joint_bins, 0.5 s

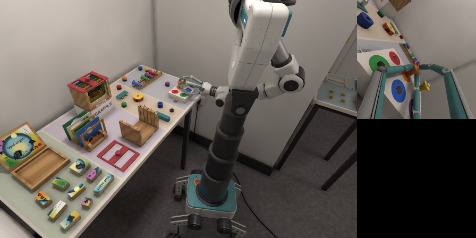R joints -47 -6 16 103 12 30 57, 260 -439 874, 93 -37 -6, -29 -82 49, 19, tips 0 -17 199, 12 8 199, -14 9 199. Torso joints 513. Base. Camera 180 680 1595, 5 -74 -68, -99 -11 4

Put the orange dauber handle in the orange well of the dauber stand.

109 118 130 161 124 96 131 42 128 120 129 138 134 130 118 133 130 128 128 128 128
